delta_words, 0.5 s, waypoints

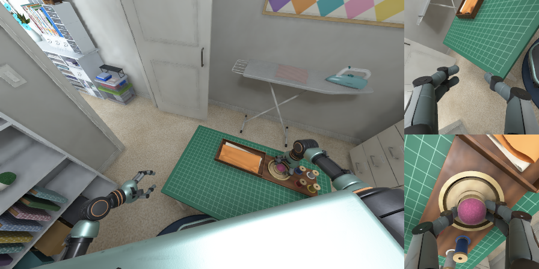R 468 757 323, 0 100 0, -21 0 98, 44, tips 0 -31 145, 12 31 146, -12 30 146. L -243 652 214, 47 64 61, 16 62 -77, 46, tips 0 32 146, 12 -31 147, -12 -31 147. Base. Head -12 53. Camera 1587, 0 80 60, 100 0 0

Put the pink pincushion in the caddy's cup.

R down 1 away 1 open 5t500496500i500503500m500503500 L away 1 open 1t500501500i500499500m500500500 B500500500 E501500
